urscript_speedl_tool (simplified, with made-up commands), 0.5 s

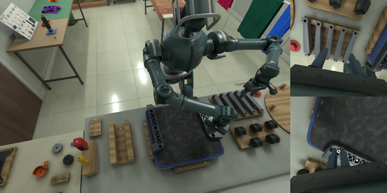R 355 802 312, 0 100 1, -78 -1 63, 10. L 618 746 523, 0 100 0, -98 0 -19, 60. Base. Camera 968, -2 82 58, 100 3 0

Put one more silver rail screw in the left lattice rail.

right: speedl(in_tool([-0.034, -0.052, 0.048, 0.00, 0.00, 0.00]), a=5)
right: rq_move(238)
left: speedl(in_tool([0.000, 0.000, 0.000, 0.00, 0.00, 0.00]), a=5)
left: rq_move(115)
set_base([0.000, 0.000, 0.000])
